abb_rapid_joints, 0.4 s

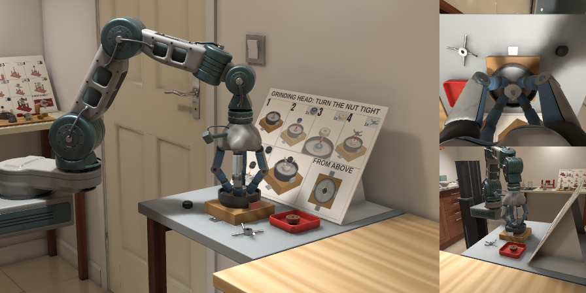R joints 55 -15 21 95 0 64 -88, 464 -388 71, 0 0 -100, 66 76 0, 31, tips 0 -24 157, 25 0 157, 0 26 157, -25 0 157. Torso joints 512. Base. Camera -410 -1645 523, 53 82 -22, 84 -54 0
MoveAbsJ [54.5,-15.2,20.7,95.4,0.0,64.2,-88.4], vmax, fine, tool0;
g_MoveTo 31.3;
Set_thumb [0.0,-24.5,156.7];
Set_index [25.0,0.0,157.2];
Set_middle [0.0,25.9,157.0];
Set_ring [-25.1,0.0,156.9];
Set_torso [512.2];
Set_base [0.0,0.0,0.0];

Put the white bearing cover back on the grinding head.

MoveAbsJ [54.3,-14.9,19.4,93.3,0.1,67.6,-88.5], vmax, fine, tool0;
g_MoveTo 42.9;
Set_thumb [0.0,-31.6,157.2];
Set_index [31.8,0.0,157.5];
Set_middle [0.0,32.6,157.4];
Set_ring [-31.9,0.0,157.2];
Set_base [0.2,0.0,0.0];
